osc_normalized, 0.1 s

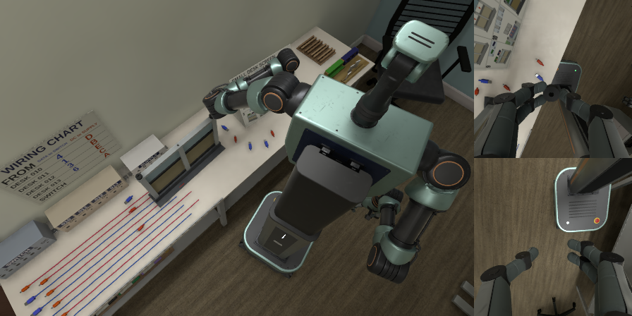R 130 -256 34, -5 4 -100, 2 100 4, 45, tips 0 -31 145, 12 30 146, -12 30 146. L 305 286 279, -6 -14 -99, 7 -99 14, 17, tips 0 17 145, 12 -17 146, -12 -17 146. Base. Camera -452 66 1271, 37 23 -90, 53 -85 0

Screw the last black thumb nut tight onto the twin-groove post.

[0.000, 0.000, 0.000, 0.000, 0.000, 0.000, 0.29, 0.000, 0.000, 0.000, 0.000, 0.000, 0.000, 0.000, 0.000, 0.000, 0.000, 0.000, 0.000, 0.000, 0.000, 0.000, 0.96, 0.000, 0.000, 0.000, 0.000, 0.000, 0.000, 0.000, 0.000, 0.000, 0.000, 0.000, 0.009]
